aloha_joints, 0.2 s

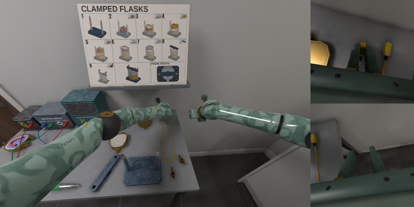R joints 85 38 -99 87 64 -57 -108, 636 -192 76, 60 10 -80, 18 -98 2, 32. L joints 78 -4 -100 43 63 -67 -84, 671 28 17, 59 12 -80, 18 -98 -1, 12. Torso joints 348. Base. Camera 148 8 556, 77 8 -63, 10 -100 0
[1.354, -0.074, -1.749, 0.745, 1.091, -1.173, -1.463, 0.11, 1.480, 0.656, -1.732, 1.521, 1.115, -1.002, -1.878, 0.29, 0.348, 0.000, 0.000, 0.000]

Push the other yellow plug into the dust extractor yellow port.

[1.355, -0.070, -1.750, 0.752, 1.090, -1.176, -1.459, 0.00, 1.480, 0.655, -1.732, 1.521, 1.115, -1.002, -1.878, 0.29, 0.348, 0.000, 0.000, 0.000]
